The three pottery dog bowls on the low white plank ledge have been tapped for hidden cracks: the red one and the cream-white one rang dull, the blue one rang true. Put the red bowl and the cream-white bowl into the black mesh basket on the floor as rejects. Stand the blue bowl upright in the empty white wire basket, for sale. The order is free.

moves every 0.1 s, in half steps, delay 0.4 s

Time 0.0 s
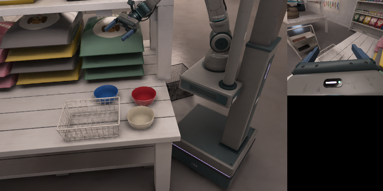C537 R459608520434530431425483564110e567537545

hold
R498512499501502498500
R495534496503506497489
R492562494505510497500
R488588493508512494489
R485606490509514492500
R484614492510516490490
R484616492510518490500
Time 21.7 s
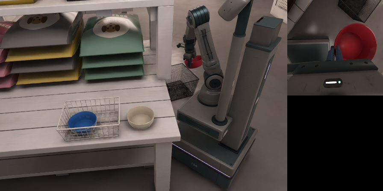C537 R581720627511598514557482580005e566601555

R473528631512516510500
R471522631514514509500
R469522630512512507500
R468518631512512507500
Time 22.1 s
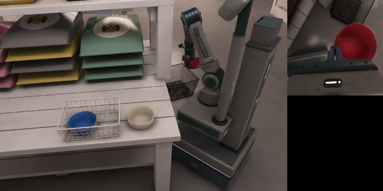C537 R580731649503597522569482570005e562610576

R466520630511512506500
R466522630512512504500
R465524629512512504500
R464528626512512504500
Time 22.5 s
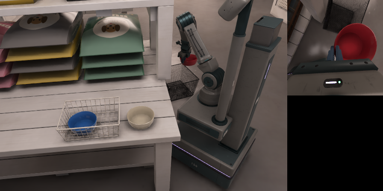C537 R574736675499596528577482562005e558623593

R465534621510510503500
R469546611509510502500
R471554595507508501500
R479552563
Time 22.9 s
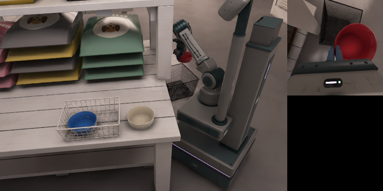C537 R568742700498594534582482554005e554640607

R488542534506502499500
R494520511
hold
R499492502501500498500
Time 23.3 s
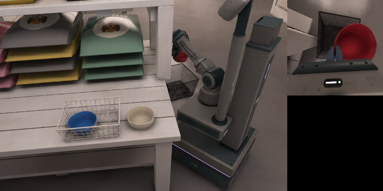C537 R563754719498593537585482549005e555661618

hold
R500496500
R500496500503500497500
R500500500
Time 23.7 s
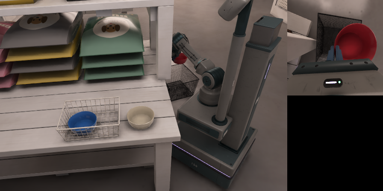C537 R562757720498592539586482548005e555664619

R500512500e497518497
R498530499e498534499
R498546499e498550499
R500552500e497554500
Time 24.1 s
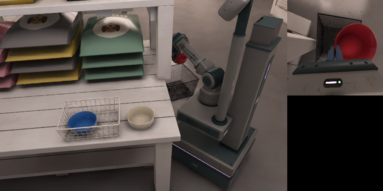C537 R562757720499592539585481548005e555664619

R503560500e499558502
R503556500e499556502
R500548500e497550500
R500544500e496548499
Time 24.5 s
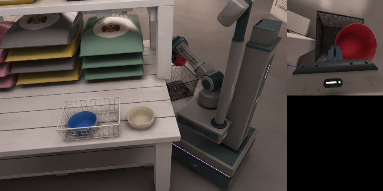C537 R562766720498592539585481548005e555673619

R500544500e498548499
R501540498e498546499
R500530500e498540496
R500514500e496524499
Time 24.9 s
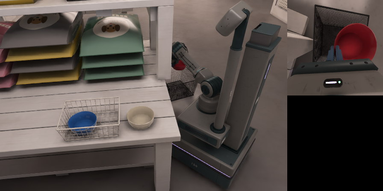C537 R562777720498592539585481548005e555683619

hold
hold
hold
hold
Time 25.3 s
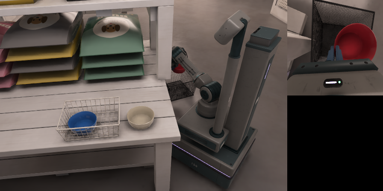C537 R562784720499592539586481548005e555691619

hold
R503518500
R503542500
R504572501500500497500
R505588504
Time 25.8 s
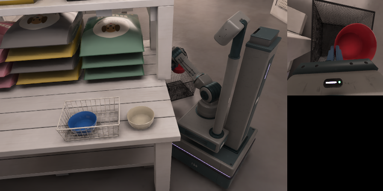C537 R562784720498592539585481548005e555691619

R503604503
R502610501
R502610501
R503610500
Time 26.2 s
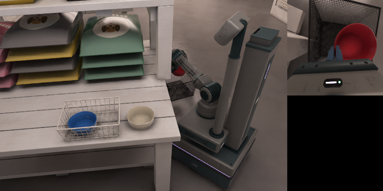C537 R563796721499592538585481549005e556699621

R500608500
R501606498
R500600500
R500590500
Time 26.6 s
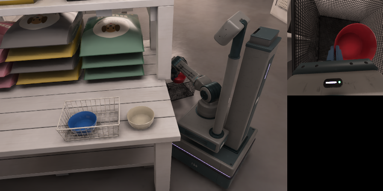C537 R563819721499592538585481549005e559717624

R502568501
R500546500
R500528503
R500522500
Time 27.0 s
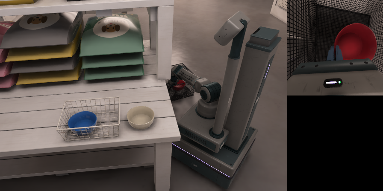C537 R563840721499592538585481549005e565737624

R500514500
R502506501500500500523
hold
hold
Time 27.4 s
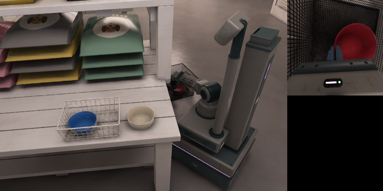C537 R563848721499592538585481549005e570747623

hold
hold
hold
R497478500
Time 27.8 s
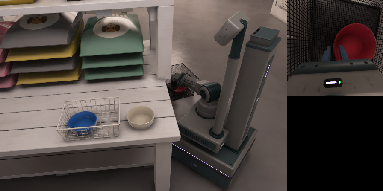C537 R563849721499592538585481549028e571749623

R494452498
R491414498
R494394495
R495368496
R497360497
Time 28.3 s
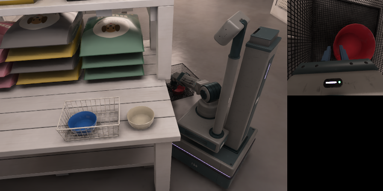C537 R563844721499592539585481549028e567743624

R498354499e469380485
R501354498e474390478
R501354498
R503356500
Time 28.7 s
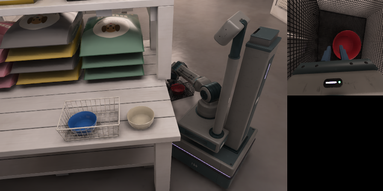C537 R562820720499592539585481549028e559717624

R505364497498498499500
R509376492495496496500
R509404489494494498500
R506434489494494498500
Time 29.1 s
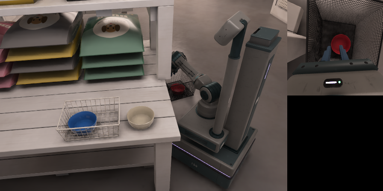C537 R562791720499592539585481549028e555696620

R506466492
R503488497498498499500
hold
hold
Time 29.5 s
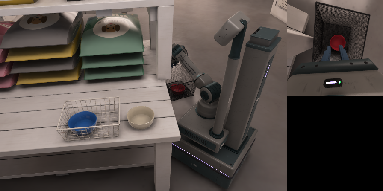C537 R563771718499593536583481552028e555683616

hold
R504478493497496497503
R507450485492490494505
R513414475488482490500
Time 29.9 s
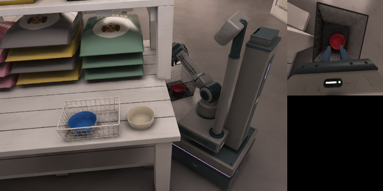C537 R564769718499594535583481553028e555682615

R518394468483474486507
R523370459481468482500
R524358452478466479509
R525352448479464478500
R524350445482462475500
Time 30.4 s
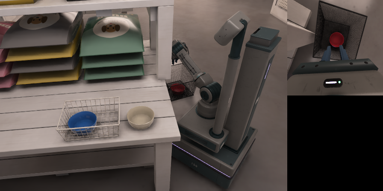C537 R566758714501596530577480561028e557674612

R526352443485462475500e504448460
R524352439486460473504
R523354437489458473500
R522354432490456474500
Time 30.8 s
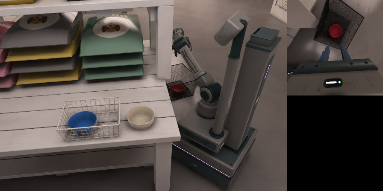C537 R570730705509598517557481580037e560662606

R521358430493456474500
R520370431495458475500
R511414452498472483500e499466450
R505466481498488493503e487496481
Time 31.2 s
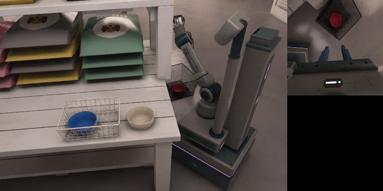C537 R575700693522596514529480594041e561650595

Re477514502
R504474483499490494500
R505424450501472486500
R509384417502456481500
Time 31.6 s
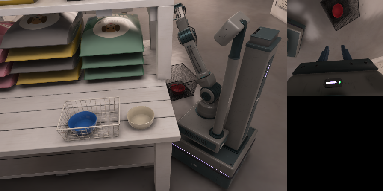C537 R578679681532593518503480598042e561643585

R508376401505448481500
R506392401505448484500
R502414406504454488500
R498432413503458490500
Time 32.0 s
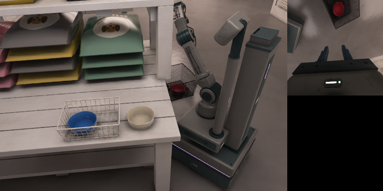C537 R579669675535591522490481598044e562636574

R497446415501462493500
R492458418501464496500e681484475
R489466421500466497500e669502496
R488464410501466498500e642512497
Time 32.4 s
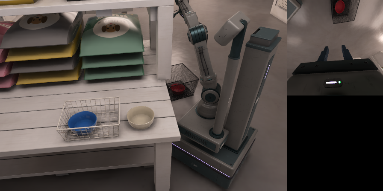C537 R579649656534586537456480587044e581623550

R480472385499456502500
R473480359495448503500
R468494343491446505500e613536497
R461510339488448505500e588536502
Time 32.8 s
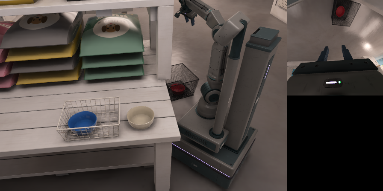C537 R578641640526585546434481573044e614622546

R459526338485452506500e572532507
R457538341482454506500e554528510
R456548342477458507500e538522513
R456556345473460504500e525516513
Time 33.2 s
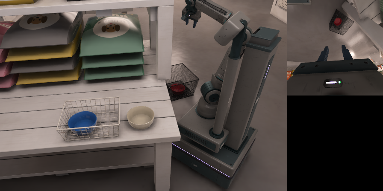C537 R572638613507587549414481547044e638629546

R453562346472464503500e513508516
R453564346470466502500e503502515
R453566346470468502500e490498515
R452564347469470500500e480490512
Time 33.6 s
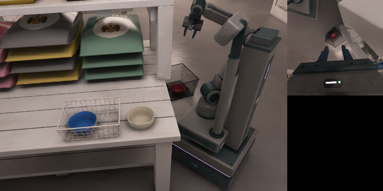C537 R564646582489592539404480520044e647634548

R449562347467474499500e467484509
R446556345466478498500e452476505
R444550344464482497500e440470498
R442542344464486497500e429466489
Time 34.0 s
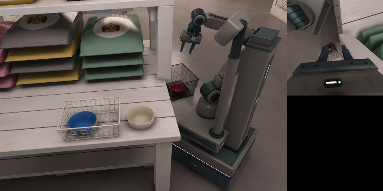C537 R555658552481596518402481501044e646634552

R433532345464496497500e418464480
R423522347461506497500e410466471
R410512354462524500500e408470461
R401514365464536499500e409476457
